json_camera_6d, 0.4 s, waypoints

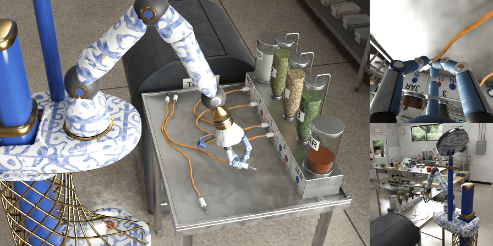R 177 126 1657, 37 81 47, 37 -59 72, 6, tips 0 -14 146, 6 7 143, -4 10 143. Base. Camera 1205, 2 -77 -63
{"arm": {"position": [0.177, 0.126, 1.657], "rotation": [-0.852, 0.091, 0.516, 0.373, -0.586, 0.720], "gripper": 0.006, "thumb": [0.000, -0.014, 0.146], "index": [0.006, 0.007, 0.143], "middle": [-0.004, 0.010, 0.143]}, "base": [0.000, 0.000, 0.000]}

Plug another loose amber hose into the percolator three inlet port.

{"arm": {"position": [0.211, 0.104, 1.690], "rotation": [-0.916, 0.265, 0.302, 0.066, -0.642, 0.763], "gripper": 0.033, "thumb": [0.000, 0.020, 0.121], "index": [-0.025, -0.014, 0.111], "middle": [0.026, -0.015, 0.109]}, "base": [0.000, 0.000, 0.000]}
